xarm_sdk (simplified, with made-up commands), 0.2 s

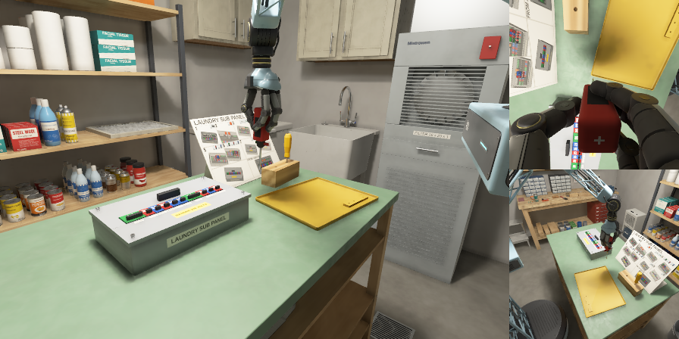R 712 -210 275, -1 0 -100, -99 14 1, 35, tips 0 -28 174, 30 3 175, 0 31 178, -30 -1 176. Camera 252 626 424, 47 -82 -31, -86 -50 1
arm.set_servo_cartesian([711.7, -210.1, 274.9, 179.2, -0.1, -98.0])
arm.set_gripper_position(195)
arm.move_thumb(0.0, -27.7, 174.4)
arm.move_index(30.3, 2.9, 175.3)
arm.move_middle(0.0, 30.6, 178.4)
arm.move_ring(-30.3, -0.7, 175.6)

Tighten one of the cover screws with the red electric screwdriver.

arm.set_servo_cartesian([701.5, -144.4, 279.8, 178.6, -0.1, -98.0])
arm.set_gripper_position(112)
arm.move_thumb(0.0, 2.2, 160.5)
arm.move_index(30.3, -2.3, 173.3)
arm.move_middle(0.0, -0.5, 166.5)
arm.move_ring(-30.3, -3.5, 174.6)
